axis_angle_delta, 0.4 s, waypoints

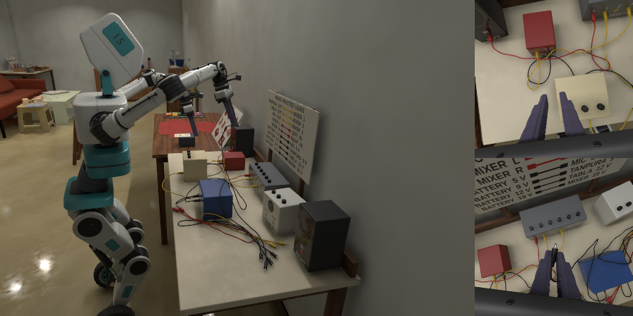R 605 -193 347, 31 -15 -94, -58 -81 -6, 11. L 491 77 229, 26 -5 -97, -19 -98 0, 23. Base. Camera 75 -1436 696, 38 85 -36, 92 -39 4

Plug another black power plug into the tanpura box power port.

right position: 0.0 -0.1 0.0; rotation: 0.90 -0.34 0.26 0.2; gripper: 0.0
left position: 0.0 -0.1 -0.1; rotation: 0.93 0.32 0.17 0.2
base: -1.1 0.0 5.3
